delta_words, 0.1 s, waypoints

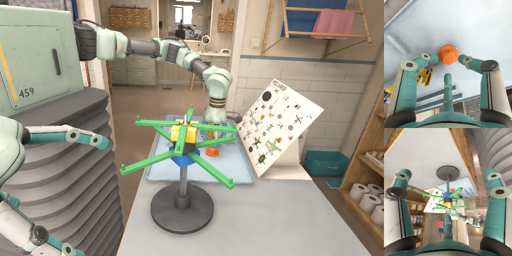R -158 203 210, 30 82 49, -53 -29 80, 142, tips 0 -82 147, 71 41 146, -71 41 146. L 105 412 755, 0 100 0, 0 0 -100, 46, tips 0 31 147, 27 -15 147, -27 -16 146. Base. Camera 471, 2 43 90, 100 -5 0

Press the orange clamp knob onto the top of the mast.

R right 0t500500500i500499500m500500500 L up 1 near 1 tipnear 1 cw 1t500500500i500500500m500500500 B500499500
